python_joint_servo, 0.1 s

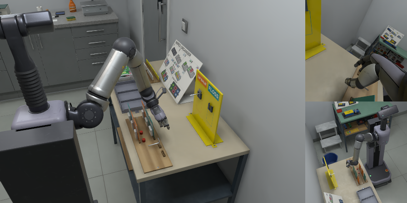R joints 152 33 -42 116 119 52 6, 191 -507 949, 1 -36 -93, -100 -4 0, 25, tips 12 13 104, 12 65 105, 5 36 63, -8 34 56. Torso joints 809. Base. Camera -706 -210 1744, 80 -20 -57, -26 -97 -1
arm.servo_j([2.652, 0.575, -0.739, 2.027, 2.073, 0.902, 0.099])
arm.gripper.move(0.025)
arm.move_thumb(0.012, 0.013, 0.104)
arm.move_index(0.012, 0.065, 0.105)
arm.move_middle(0.005, 0.036, 0.063)
arm.move_ring(-0.008, 0.034, 0.056)
torso.move(0.809)
base.move(0.000, 0.000, 0.000)

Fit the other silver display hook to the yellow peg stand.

arm.servo_j([2.558, 0.565, -0.699, 2.173, 1.994, 0.777, 0.290])
arm.gripper.move(0.026)
arm.move_index(0.012, 0.066, 0.105)
arm.move_middle(0.005, 0.037, 0.063)
